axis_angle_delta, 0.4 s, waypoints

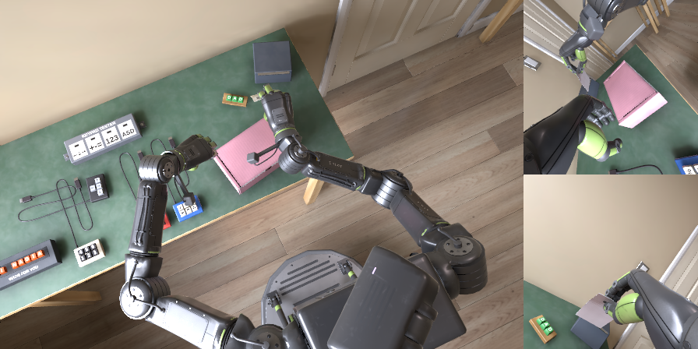R 643 -30 200, 70 -9 -70, 70 -9 71, 0, tips 15 43 123, 24 54 125, 6 54 124, -10 41 57, -22 41 51. L 563 200 146, 17 2 -98, -22 98 -2, 33, tips 15 -23 124, 21 -71 125, 4 -71 125, -13 -72 121, -27 -74 110. Base. Camera 146 178 1349, 25 -9 -96, -40 -91 -2

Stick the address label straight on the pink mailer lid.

right position: -6.7 6.6 -0.4; rotation: 0.00 0.00 1.00 15.9; thumb: 0.1 0.8 -0.3; index: -0.1 -0.6 -0.2; middle: 0.0 -0.5 -0.2; ring: -0.1 0.1 -0.1; little: 0.0 0.0 0.0
left position: -0.1 0.0 0.0; gripper: 3.4; thumb: 0.0 0.0 0.0; index: 0.0 0.0 0.0; middle: 0.0 0.0 0.1; ring: 0.0 0.0 0.0; little: 0.0 0.0 0.0
base: 0.0 0.0 0.0
